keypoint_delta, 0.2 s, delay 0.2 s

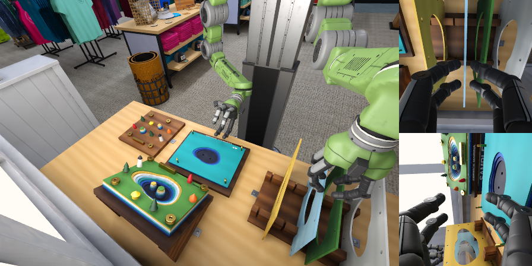R 32 500 507, -49 15 -86, 7 99 13, 61, tips 19 -38 147, 18 39 147, -18 38 147, -18 -39 147. L 251 387 195, 0 100 1, 84 1 -54, 14, tips 18 15 146, 18 -15 147, -18 -14 146, -18 15 146. Base. Camera 622, -7 71 70, 100 10 0

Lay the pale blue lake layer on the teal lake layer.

R491518479506459507494470487t500500500i500500500m500500500r500500500 L499504499504500498497500503t500500500i500500500m500500500r500500500 B500500500
